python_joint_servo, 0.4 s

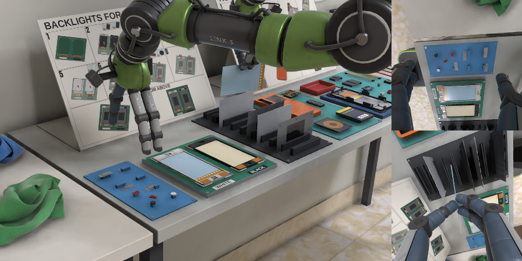R joints -24 3 97 -23 -68 -140, 508 -65 973, -2 3 -100, -98 22 3, 0, tips 0 -6 145, 12 6 146, -12 7 146. L joints 21 -12 105 22 -59 145, 431 319 934, -1 0 -100, 99 -15 -1, 126, tips 0 75 145, 12 -74 147, -12 -74 147. Torso joints 812. Base. Camera -379 924 1366, 67 -63 -39, -68 -73 3
right.servo_j([-0.424, 0.044, 1.691, -0.394, -1.187, -2.441])
right.gripper.move(0.000)
right.move_thumb(0.000, -0.006, 0.145)
right.move_index(0.012, 0.006, 0.146)
right.move_middle(-0.012, 0.007, 0.146)
left.servo_j([0.368, -0.215, 1.834, 0.379, -1.026, 2.526])
left.gripper.move(0.126)
left.move_thumb(0.000, 0.075, 0.145)
left.move_index(0.012, -0.074, 0.147)
left.move_middle(-0.012, -0.074, 0.147)
torso.move(0.812)
base.move(0.000, 0.000, 0.000)

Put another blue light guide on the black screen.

right.servo_j([-0.564, 0.097, 1.632, -0.531, -1.417, -2.009])
right.move_thumb(0.000, 0.003, 0.140)
right.move_index(0.012, -0.003, 0.142)
right.move_middle(-0.012, 0.000, 0.143)
